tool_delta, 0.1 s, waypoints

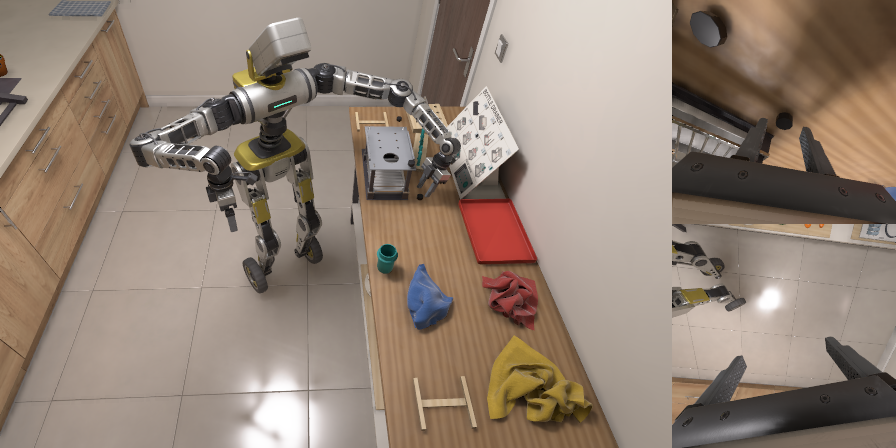R -293 956 858, 0 100 0, 37 0 -93, 110. L 389 1192 1219, -31 94 -15, 43 0 -90, 46. Base. Camera 1238, 2 76 65, 100 -3 0

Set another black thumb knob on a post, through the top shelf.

R500500500500500501500 L500500529500500500500 B500500500
